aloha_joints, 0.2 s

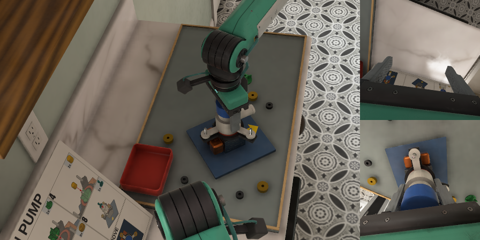R joints 94 48 -95 109 -88 87 30, 550 -218 115, -1 0 -100, 53 -85 0, 57. L joints 91 41 -77 103 -86 103 -117, 574 184 210, 0 0 -100, 0 100 0, 110. Torso joints 690. Base. Camera 495 464 980, 15 -60 -78, -99 -11 -10
[1.585, 0.708, -1.341, 1.796, -1.508, 1.801, -2.045, 1.00, 1.640, 0.834, -1.661, 1.910, -1.536, 1.523, 0.518, 0.52, 0.690, 0.000, 0.000, 0.000]

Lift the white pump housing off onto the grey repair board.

[1.585, 0.708, -1.341, 1.796, -1.508, 1.800, -2.045, 1.00, 1.646, 0.834, -1.656, 1.910, -1.528, 1.530, 0.519, 0.43, 0.690, 0.000, 0.000, 0.000]
